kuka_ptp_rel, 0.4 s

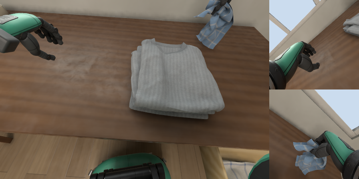R joints -37 122 46 74 88 -39 31, 710 -448 960, 23 -4 -97, 96 -18 23, 1, tips 16 35 124, 21 51 126, 3 50 126, -13 47 122, -27 49 109. L joints 39 55 -10 138 48 -76 30, 512 186 941, 33 -10 -94, -89 30 -34, 39, tips 15 -20 124, 21 -74 125, 4 -74 125, -12 -75 122, -28 -76 109. Torso joints 144. Base. Head -8 42. Camera 191 -11 1166, 54 -10 -84, -13 -99 4

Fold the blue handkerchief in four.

R: PTP_REL {A1 9.64, A2 -9.90, A3 -1.10, A4 15.33, A5 -10.47, A6 1.51, A7 4.15}
R: GRIP(0.0)
L: PTP_REL {A1 -0.05, A2 0.02, A3 0.05, A4 -0.01, A5 0.02, A6 0.03, A7 -0.02}
L: GRIP(39.4)
